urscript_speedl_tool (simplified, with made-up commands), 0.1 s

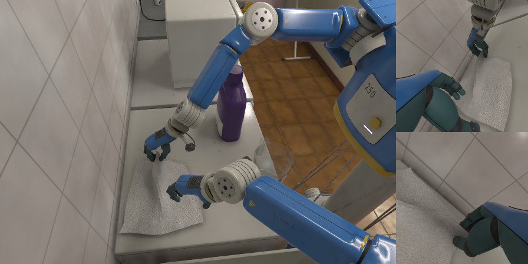R -135 698 495, -2 100 0, -100 -2 -4, 3, tips 17 43 122, 21 61 125, 4 62 124. L -17 615 299, -1 100 0, 93 1 -38, 60, tips 15 -9 124, 21 -84 125, 4 -84 125. Base. Camera 763, 0 75 66, 100 0 0

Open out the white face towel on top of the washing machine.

right: speedl(in_tool([0.000, 0.000, 0.000, 0.00, 0.00, 0.00]), a=5)
right: rq_move(255)
right: set_thumb([0.000, -0.011, 0.010])
right: set_index([0.000, 0.010, 0.010])
right: set_middle([0.000, 0.000, 0.000])
left: speedl(in_tool([0.000, 0.000, 0.000, 0.00, 0.00, 0.00]), a=5)
left: rq_move(96)
left: set_thumb([0.000, 0.000, 0.000])
left: set_index([0.000, 0.000, 0.000])
left: set_middle([0.000, 0.000, 0.000])
set_base([0.000, 0.000, 0.00])
